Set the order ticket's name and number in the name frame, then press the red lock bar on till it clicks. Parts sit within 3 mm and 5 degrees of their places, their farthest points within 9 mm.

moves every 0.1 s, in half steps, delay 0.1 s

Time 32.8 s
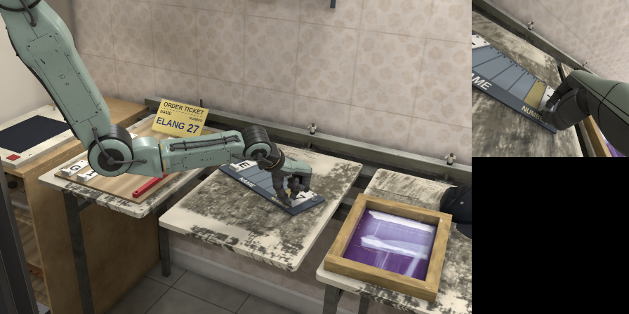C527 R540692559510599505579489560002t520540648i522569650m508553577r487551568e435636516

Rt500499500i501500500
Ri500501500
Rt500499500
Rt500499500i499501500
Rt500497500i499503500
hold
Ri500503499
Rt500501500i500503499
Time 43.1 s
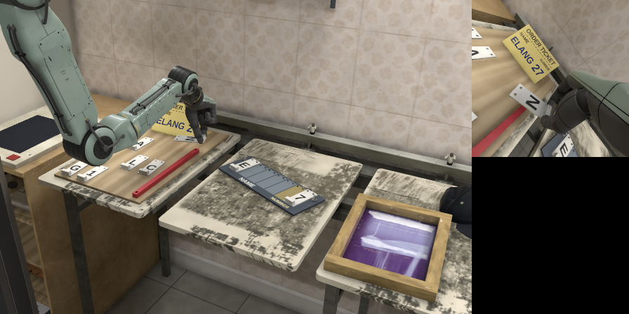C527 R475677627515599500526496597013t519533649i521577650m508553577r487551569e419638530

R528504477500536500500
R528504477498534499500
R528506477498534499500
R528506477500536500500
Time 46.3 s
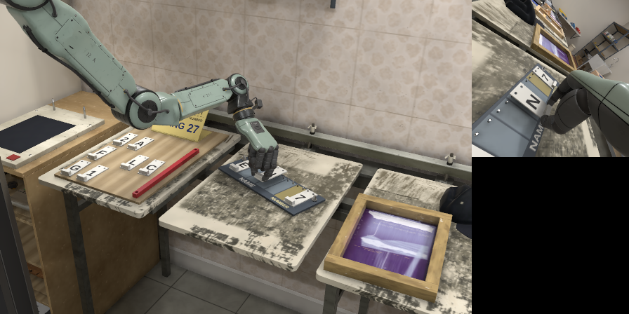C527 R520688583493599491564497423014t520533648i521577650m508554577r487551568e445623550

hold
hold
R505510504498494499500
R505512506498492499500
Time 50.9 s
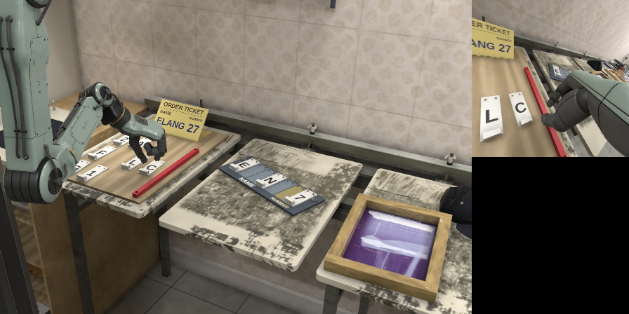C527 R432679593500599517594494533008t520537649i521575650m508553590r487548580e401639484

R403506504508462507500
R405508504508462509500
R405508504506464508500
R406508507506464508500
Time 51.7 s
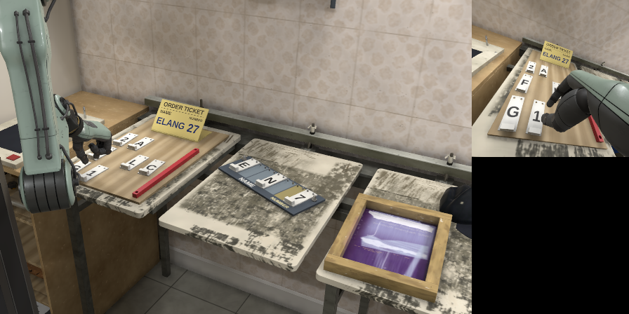C527 R391680594483596522567494574008t520537649i521575650m508553590r487548580e413635475

R431516514504468507500
R450520514502476507500
R467522511500482506500
R485518508
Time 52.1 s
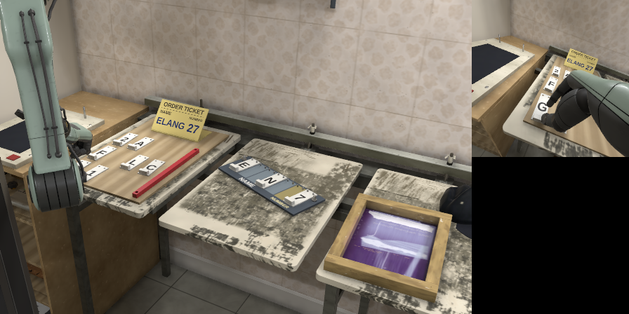C527 R374683597473594520547495588008t520537649i521575650m508553590r487548580e415636478

hold
hold
hold
hold
R506504502500498500500
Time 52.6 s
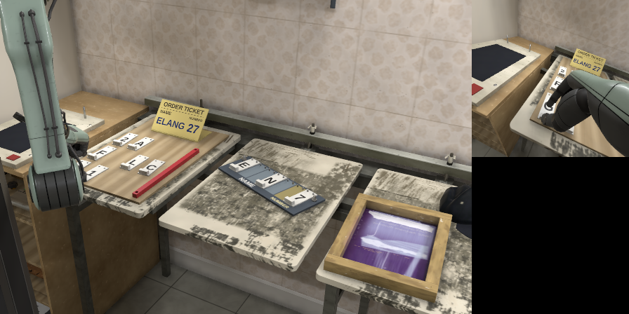C527 R372684597472594519545495589008t520537649i521575650m508553590r487548580e415636478

R504502501
R504502501
hold
R506504502
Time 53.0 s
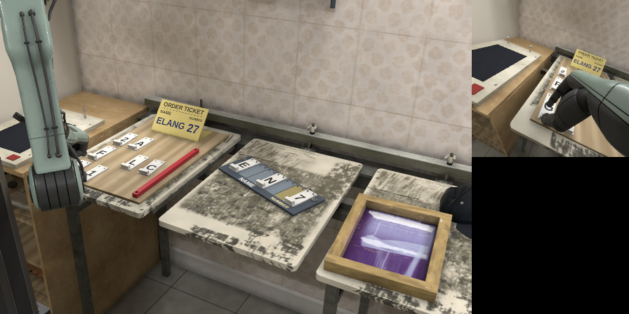C527 R372684597472594520545495589008t520537649i521575650m508553590r487548580e415636478

hold
R506506502
R506516502
R508526502499500502500
R508530502
R506532502t500502500i500498500
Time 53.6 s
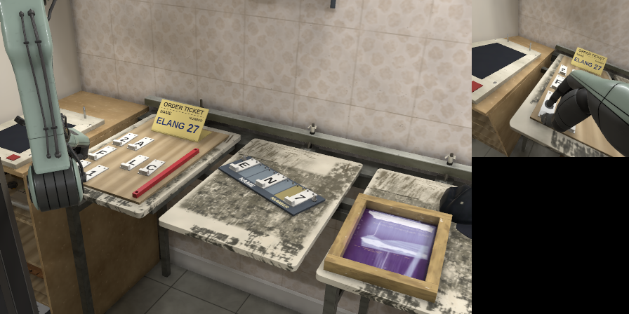C527 R372689597471594520545495589008t520537649i521575650m508553590r487548580e415636477

R506528502t500503499i500496499m500500499r500500499
R506520502t500501500i500499500m500500499r500501500
Rm500499500r500501500
R504506501m500500501r500500501
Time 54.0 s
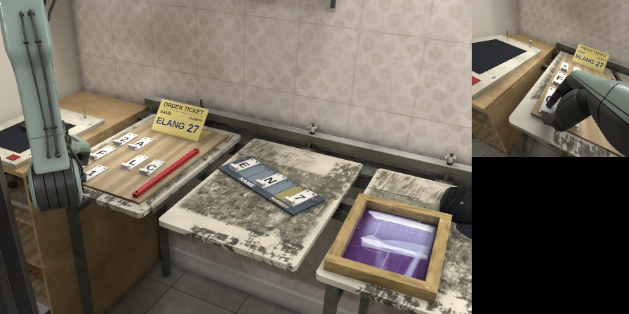C527 R372692597471594520545495589005t520539648i521573650m508553589r487549580e415636477

hold
R506504502t499502500i500497500r500499500
Rt499505500i500495500
Ri500495500
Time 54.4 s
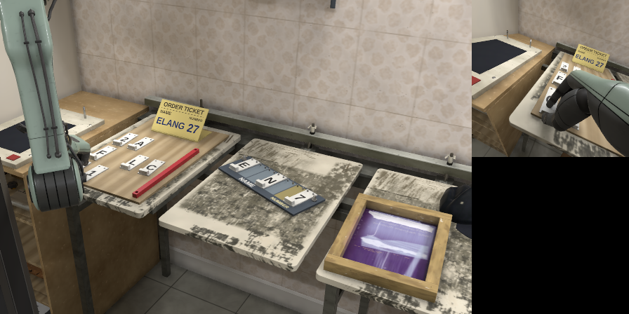C527 R372692597471594520545495589004t519539649i521573650m508553590r487548580e415636477

Rt500502500i500494500
Rt500499500
Rt501504499i501496499m500500499r500500499
Rt501509497i501494497m500499496r500500496
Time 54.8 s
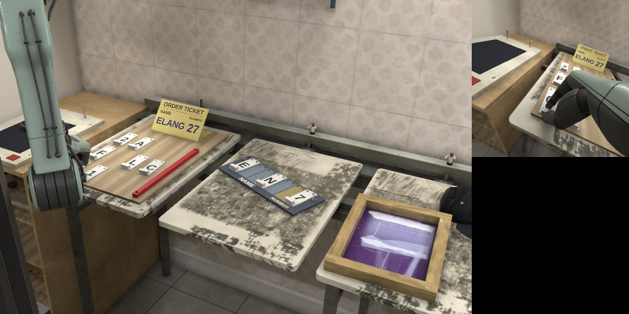C527 R372692597471594520545495589001t519540649i521568651m508553590r487548580e415636477

hold
Rt501510498i501493498m500500496r500500496
R505502504m500500496r500500496
R505496504t501508498m500500496
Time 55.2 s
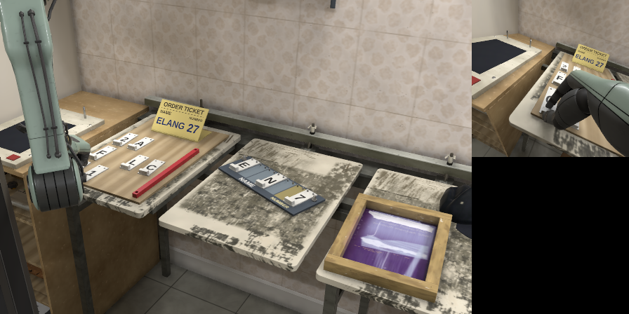C527 R372692597471594520545495589000t519542649i522569650m508552585r487548575e415636477

R505484504t501507498i501493498m500500496r500500497
R504476501t501504499i501495498m500500496r500501498
R504472501m500501498r500502499
R506478502m500501500
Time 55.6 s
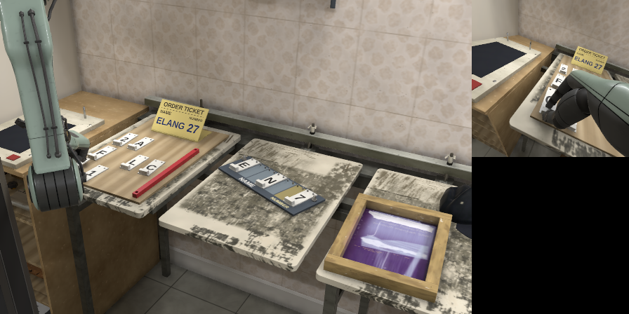C527 R372688597471594520545495589000t519542649i522569651m508552580r487549572e415636477

Rr500501501
hold
hold
R525492508498500499500t500505499m500500501
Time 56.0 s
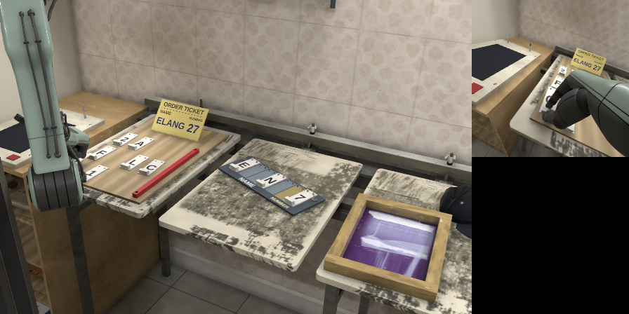C527 R372685597471594520545495589000t519542649i522569650m508553581r487550572e415636477

R546482514498502499500
R568482519498504499500
R581486523500506500500
R587490523500506500500
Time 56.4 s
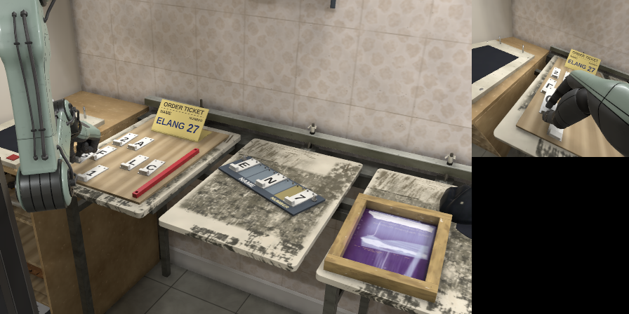C527 R385681600472594520548495588000t519542649i522569650m508553582r487550572e407636476

R588494521498506499500i501494498
R590494521498506499500t501506498i501493498
R592496520498506499500t501507498m500500499r500500499
R595496519499508498500t501508498i501492498m500500498r500500498
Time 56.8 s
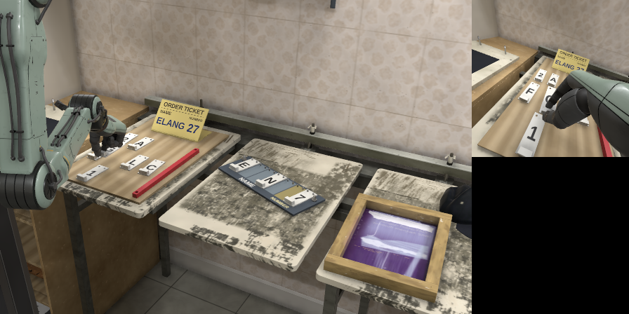C527 R404678605472594521551496586000t519542649i522569650m508553581r487550572e398638482

R598496513499510498500m500500497r500501497
R601496510499510498500m500500497
R605498505498510499500
R609500498498510499500
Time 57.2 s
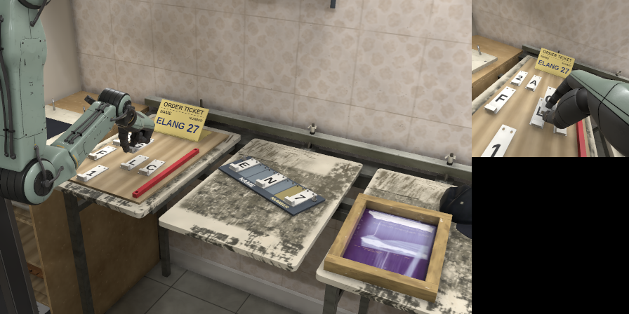C527 R426677608474594523557496582000t519542649i522569651m508553578r487551569e395640492

R609502487499512498500
R607504478499514498500
R604506469499514498500
R602508460499512498500
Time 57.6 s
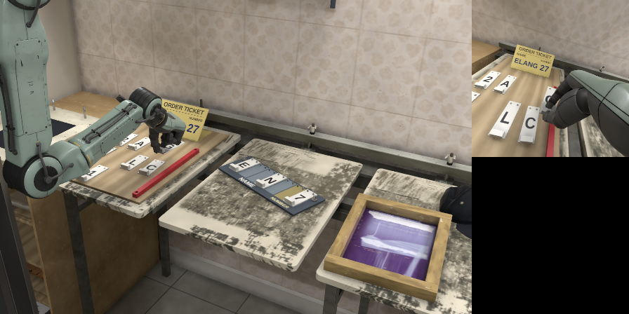C527 R447676604476594525564495577000t519542649i522569651m508553578r487551569e395641499

R601510458499512498500
R599514457498512499500
R599514457498510499500
R599514457499510498500
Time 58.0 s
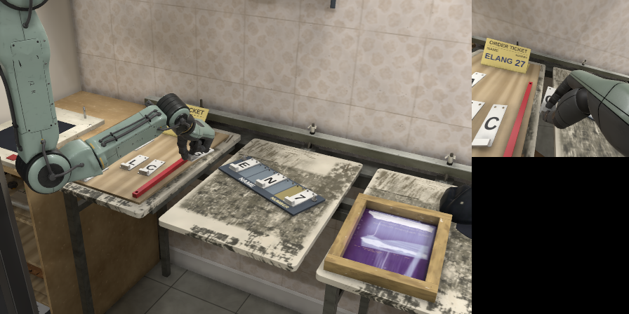C527 R469678595479594527570496571000t519542649i522569651m508553578r487551569e399642505

R598514459499510498500
R600516460498508499500
R602518462498508499500
R603518465499508498500
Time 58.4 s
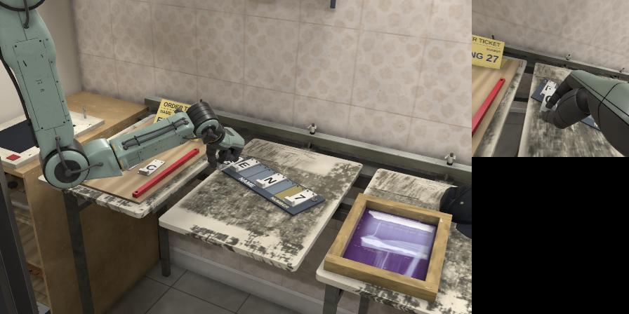C527 R491680586481594528574495567000t519542649i522569651m508553578r487551569e409642511

R602518466499508498500
R602520466498508499500
R597522469498508499500
R589524475499508498500
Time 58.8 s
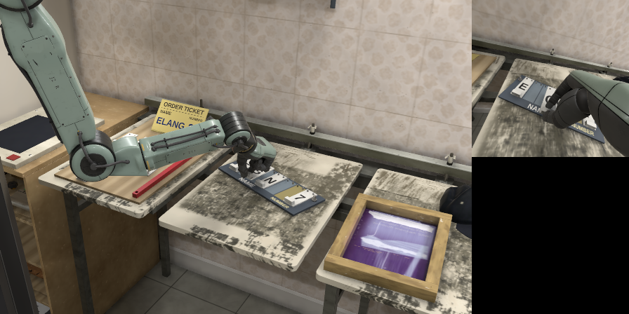C527 R514683578482594529578496562000t519542649i522569651m508553578r487551569e424639515

R570524482499506498500
R548524487
R525518495t502508498m500501499r500500499
R511510499
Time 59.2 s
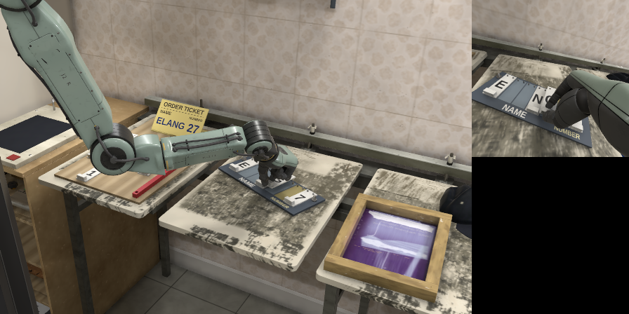C527 R527687574483594529580496560000t519542649i522569651m508553578r487551569e436636517

Rt502506498i501494498
Rt502504499i501495499m500499502r500499502
Rm500499503r500499503
Rt501505499m500499504r500499503
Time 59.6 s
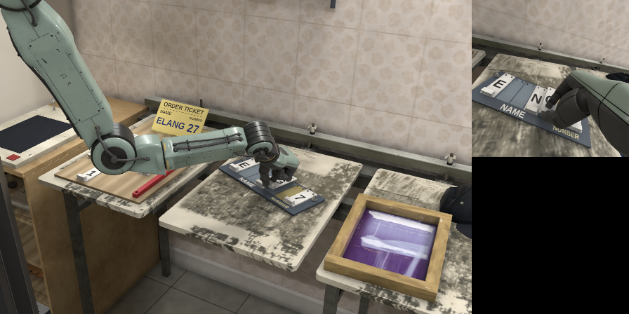C527 R527687574484594529580495560000t520542649i522569651m508554578r487550569e436636517

Rr500500502
R504508501
hold
hold
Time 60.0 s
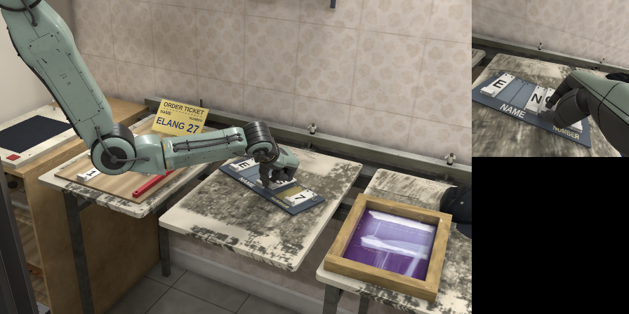C527 R527688574484594529580495560000t520542649i522569651m508553581r487550572e436636517

hold
R504512499506500495500
R505518497509500492500
R504518499
R506514502
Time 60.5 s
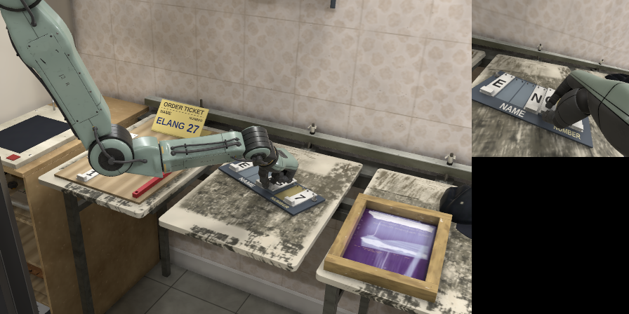C527 R527689574487594532580491560000t520542649i522569651m508553581r487550572e435637516

R506516502501498498500
R504516501
R504514501
R504514501
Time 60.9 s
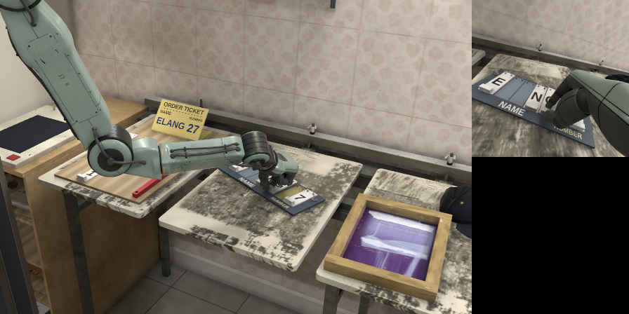C527 R527691574488594532579489560000t520542649i522569651m508553581r487550572e434637516

R504512499
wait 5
R504508501
hold
hold
Rt500502499i500497499
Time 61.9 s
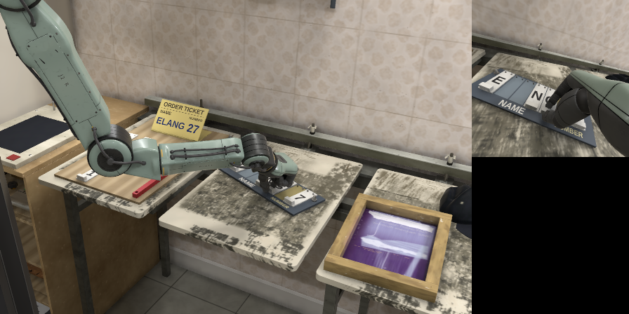C527 R527692574488594532579489560000t520542649i522569651m508553581r487550572e435637516

Rt500499500i500499500
Ri500501500
Rt500499500
Rt500499500i500501500
Rt500498500i500501500
Rt500495500i499506500
Rt500494500i499508499m500500503r500499504
Rt500494500i499505499m500501504r500499505
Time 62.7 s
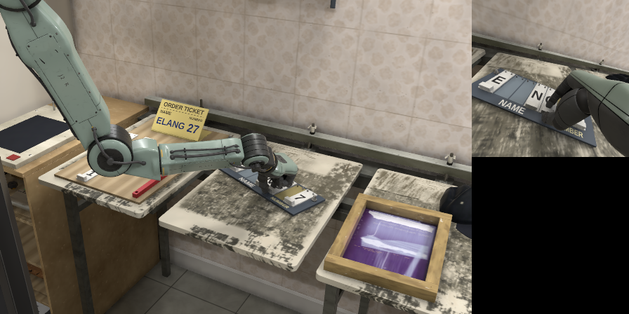C527 R527692574488594532579489560007t520538649i521575651m508553582r487550573e434637516

Ri499501500m500501504r500499506
R501498502t499497500i500498500m500500503
R495480503
R476470511498498499500t499502500m500500502r500500501
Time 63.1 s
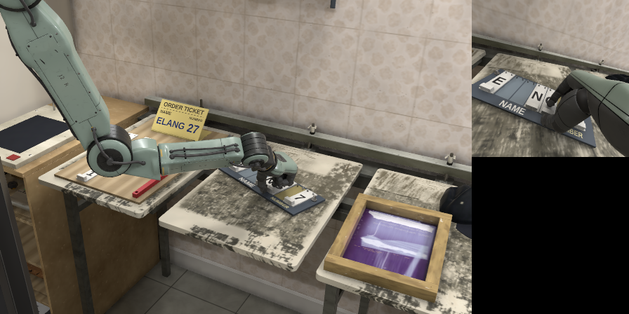C527 R526689574488594532579489560012t519534649i521576650m508553587r487549579e433637516

R445474523496496499500t500503500m500500502
R420480530496494499500
R410486533496494499500m500499502
R408488535495492496500t500501500
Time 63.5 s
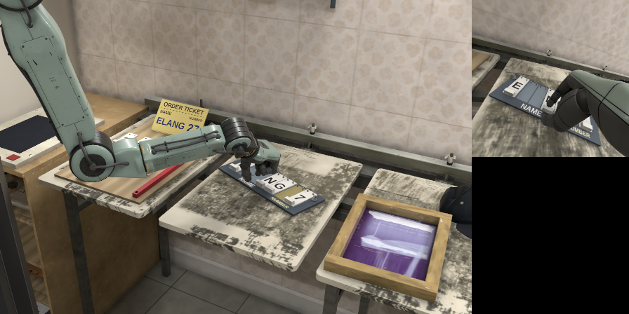C527 R510684580489595529577490563009t519536649i521575650m508553589r487549579e420640514

R406490534493490496500
R406492534492490498500
R406494534492490498500
R406494534493488496500
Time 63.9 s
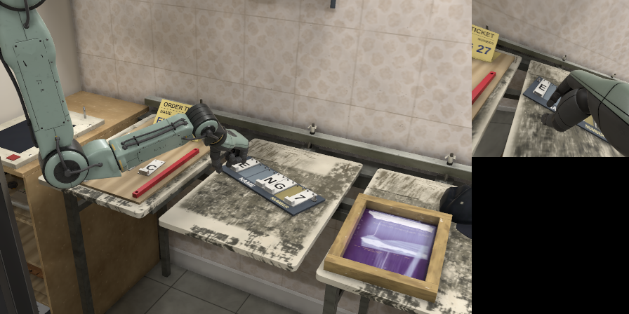C527 R488681587491597522572491569008t519537649i521575650m508552590r487549579e405642510

R406494534492486493500
R404498533492484493500
R404502533491484495500
R405504531491486495500
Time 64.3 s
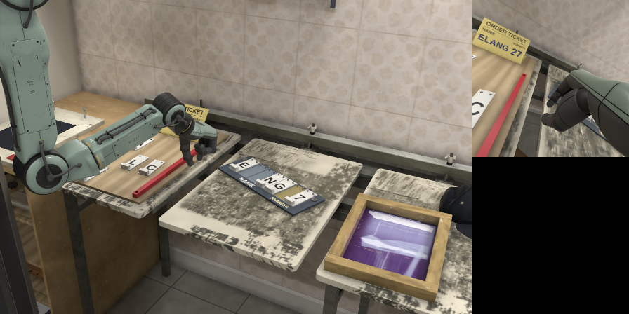C527 R466679594495599514564493577008t519537649i521575650m508552590r487549579e396641503

R407504530494488494500
R410506527495488496500
R415510526495490496500
R417510527497492497500
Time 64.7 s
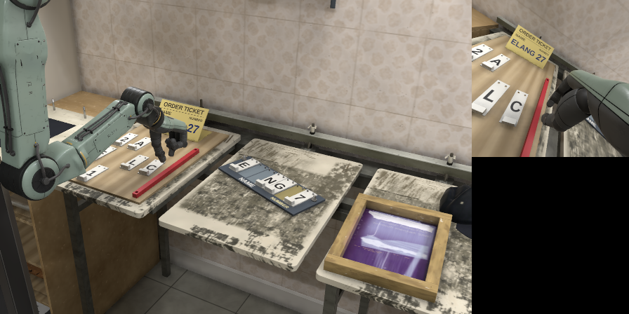C527 R445680599499600508557494582008t519537649i521575650m508552590r487549579e395640495

R417512527496492499500
R419512525496492499500
R419514525497492497500
R422516524497492497500
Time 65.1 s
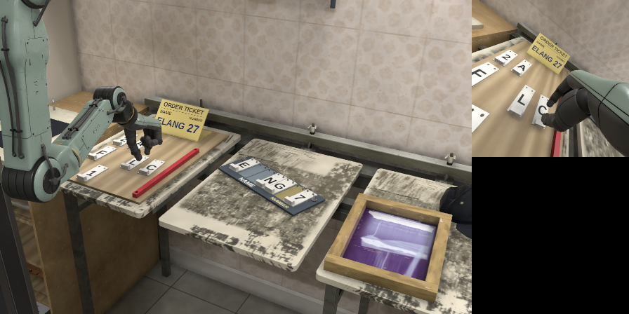C527 R426682604502600505552494585008t519537649i521575650m508552590r487549579e399640491

R437518521498494499500
R458520514
R479516508499498502500
hold
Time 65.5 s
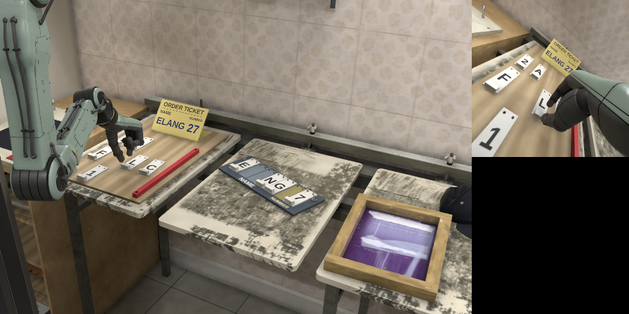C527 R415684607503600505550494587008t519537649i521575650m508552590r487549579e401640492

hold
hold
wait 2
R504502501
hold
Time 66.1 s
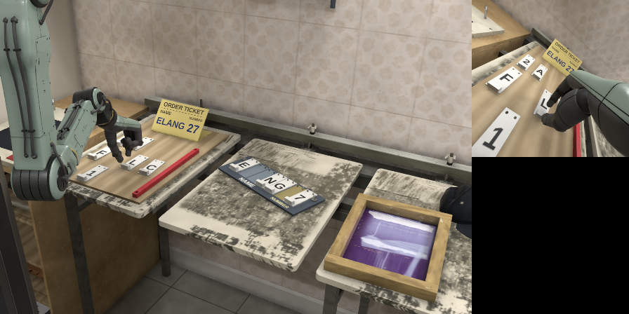C527 R415685607503600505549495587008t519537649i521575650m508552590r487549579e402640492

R504502501
hold
hold
R504516501
R504526501
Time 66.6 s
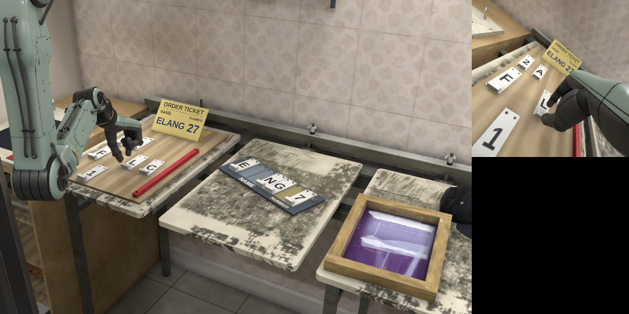C527 R415685608503600505549495587008t519537649i521575650m508552590r487549579e402640492

R504532501
R504532501t500502500i500498500
R502526501t500504499i500495499m500500499
R502520499t500501500i500499500m499500500
